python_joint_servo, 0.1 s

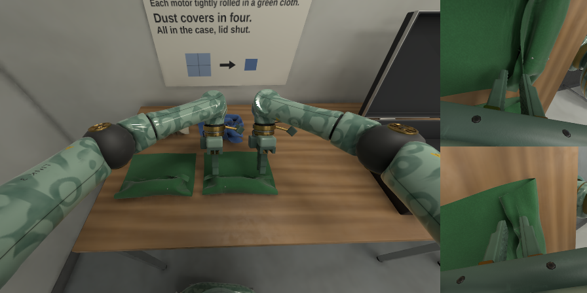R joints 84 15 -90 60 146 -128 -2, 487 -119 49, -51 -4 -86, -86 -6 51, 18. L joints 80 5 -82 53 142 -128 10, 478 36 46, -52 -4 -85, -85 -8 52, 19. Torso joints 288. Base. Head 3 49. Camera 165 4 521, 66 3 -75, 5 -100 0
right.servo_j([1.473, 0.263, -1.577, 1.050, 2.545, -2.238, -0.034])
right.gripper.move(0.018)
left.servo_j([1.398, 0.082, -1.438, 0.928, 2.479, -2.237, 0.181])
left.gripper.move(0.019)
torso.move(0.288)
base.move(0.000, 0.000, 0.000)
head.move(0.050, 0.850)

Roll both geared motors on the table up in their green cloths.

right.servo_j([1.485, 0.292, -1.554, 1.112, 2.480, -2.194, -0.033])
right.gripper.move(0.022)
left.servo_j([1.412, 0.108, -1.428, 0.995, 2.417, -2.197, 0.191])
left.gripper.move(0.022)
